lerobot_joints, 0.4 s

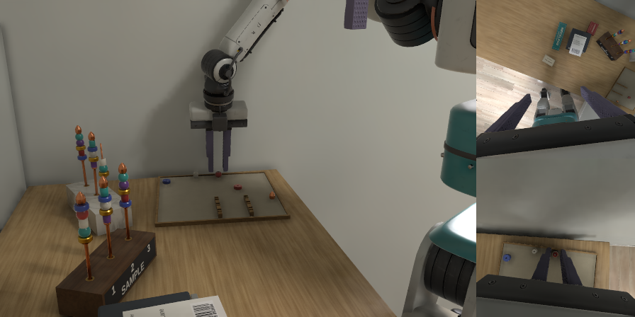R joints 39 120 -92 103 -91 44 -66, 96 -679 35, -15 -21 -97, -83 56 0, 24. L joints 130 2 -92 77 -50 98 -103, 369 -51 403, 0 0 -100, 0 -100 0, 128. Torso joints 381. Base. Camera 770 158 416, -63 -71 -32, -75 66 0
{"right_j1.pos": 38.6, "right_j2.pos": 119.5, "right_j3.pos": -91.7, "right_j4.pos": 103.0, "right_j5.pos": -91.4, "right_j6.pos": 44.2, "right_j7.pos": -66.0, "right_grip.pos": 19, "left_j1.pos": 130.4, "left_j2.pos": 2.2, "left_j3.pos": -92.2, "left_j4.pos": 76.8, "left_j5.pos": -50.3, "left_j6.pos": 98.1, "left_j7.pos": -103.1, "left_grip.pos": 100, "t1.pos": 381.5, "forward.pos": 0.0, "left.pos": 0.0, "turn_left.pos": 0.0}

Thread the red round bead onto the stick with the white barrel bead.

{"right_j1.pos": 38.1, "right_j2.pos": 117.7, "right_j3.pos": -92.8, "right_j4.pos": 102.1, "right_j5.pos": -92.5, "right_j6.pos": 42.7, "right_j7.pos": -64.7, "right_grip.pos": 19, "left_j1.pos": 130.4, "left_j2.pos": 2.2, "left_j3.pos": -92.2, "left_j4.pos": 76.8, "left_j5.pos": -50.3, "left_j6.pos": 98.1, "left_j7.pos": -103.1, "left_grip.pos": 100, "t1.pos": 381.5, "forward.pos": 0.1, "left.pos": 0.0, "turn_left.pos": 0.0}
